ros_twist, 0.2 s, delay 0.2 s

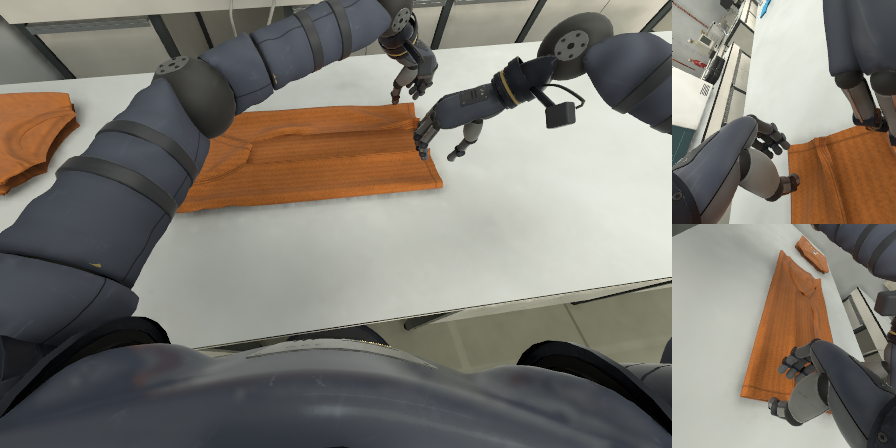R 486 -181 62, 0 0 -100, 11 99 0, 36, tips 15 21 124, 21 72 125, 4 72 125, -12 72 122, -28 75 109. L 656 -128 66, 17 10 -98, -49 87 0, 36, tips 15 -21 124, 21 -72 125, 4 -72 125, -13 -73 122, -28 -75 110. Base. Head 3 62. Camera 115 3 444, 47 3 -88, 5 -100 0

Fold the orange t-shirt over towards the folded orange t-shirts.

right_twist: {linear: {x: -0.002, y: 0.000, z: -0.007}, angular: {x: 0.00, y: 0.00, z: 0.04}}
right_gripper: {position: 0.036}
right_thumb: {thumb_x: 0.000, thumb_y: 0.000, thumb_z: 0.000}
right_index: {index_x: 0.000, index_y: 0.000, index_z: 0.000}
right_middle: {middle_x: 0.000, middle_y: 0.000, middle_z: 0.000}
right_ring: {ring_x: 0.000, ring_y: 0.000, ring_z: 0.000}
right_little: {little_x: 0.000, little_y: 0.000, little_z: 0.000}
left_twist: {linear: {x: 0.007, y: -0.021, z: -0.013}, angular: {x: -0.01, y: 0.00, z: -0.04}}
left_gripper: {position: 0.036}
left_thumb: {thumb_x: 0.000, thumb_y: 0.000, thumb_z: 0.000}
left_index: {index_x: 0.000, index_y: 0.000, index_z: 0.000}
left_middle: {middle_x: 0.000, middle_y: 0.000, middle_z: 0.000}
left_ring: {ring_x: 0.000, ring_y: 0.000, ring_z: 0.000}
left_little: {little_x: 0.000, little_y: 0.000, little_z: 0.000}
cmd_vel: {linear: {x: 0.000, y: 0.000}, angular: {z: 0.00}}
head: {pan: 0.00, tilt: 0.00}
